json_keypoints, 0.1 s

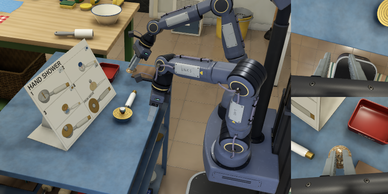R 574 -183 101, 44 27 -86, 52 -85 0, 13. L 382 203 143, 21 13 -97, 16 -98 -10, 36. Base. Camera 131 1280 1030, 20 -78 -59, -97 -25 1
{"right": {"points": [521.7, -215.5, 203.9, 565.9, -168.9, 101.2, 582.9, -196.7, 101.1]}, "left": {"points": [356.9, 186.9, 258.9, 386.8, 175.2, 139.9, 377.8, 230.6, 145.6]}, "base": [0.0, 0.0, 0.000]}

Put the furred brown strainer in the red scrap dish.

{"right": {"points": [562.9, -234.0, 203.8, 614.4, -196.6, 101.6, 623.4, -214.5, 101.6]}, "left": {"points": [356.8, 187.0, 258.9, 386.7, 175.2, 139.9, 377.7, 230.7, 145.5]}}
